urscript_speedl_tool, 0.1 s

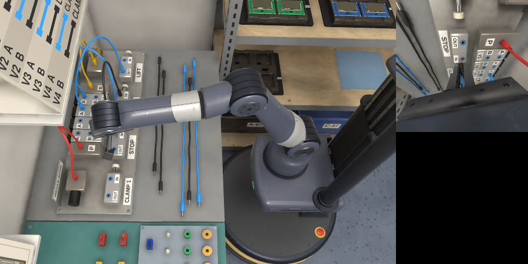R -212 968 530, -11 93 35, -96 0 -29, 11. Base. Camera 1073, 3 88 48, 100 -4 0

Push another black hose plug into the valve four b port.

speedl(in_tool([-0.207, 0.067, 0.088, -0.02, -0.60, 0.02]), a=5)
rq_move(255)
set_base([0.000, 0.000, 0.00])
